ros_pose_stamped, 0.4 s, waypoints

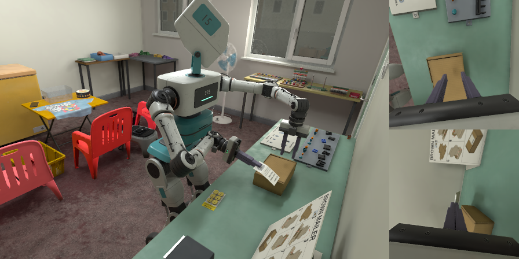R 483 -50 920, 98 2 -20, -20 0 -98, 0. L 556 151 918, 0 0 -100, 100 3 0, 44. Base. Camera 764 -951 1520, -52 73 -44, 80 60 5
right_pose: {position: {x: 0.4828, y: -0.0503, z: 0.9202}, orientation: {x: -0.554, y: 0.544, z: -0.439, w: 0.453}}
right_gripper: {position: 0.0000}
left_pose: {position: {x: 0.5557, y: 0.1506, z: 0.9183}, orientation: {x: 0.697, y: 0.717, z: 0.001, w: 0.001}}
left_gripper: {position: 0.0442}
base: {forward: 0.0000, left: 0.0000, turn_left: 0.000}

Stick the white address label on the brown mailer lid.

right_pose: {position: {x: 0.4836, y: 0.0567, z: 0.9202}, orientation: {x: -0.552, y: 0.546, z: -0.441, w: 0.451}}
left_pose: {position: {x: 0.5562, y: 0.1499, z: 0.9174}, orientation: {x: 0.697, y: 0.717, z: -0.001, w: -0.001}}
base: {forward: -0.0001, left: 0.0000, turn_left: 0.000}
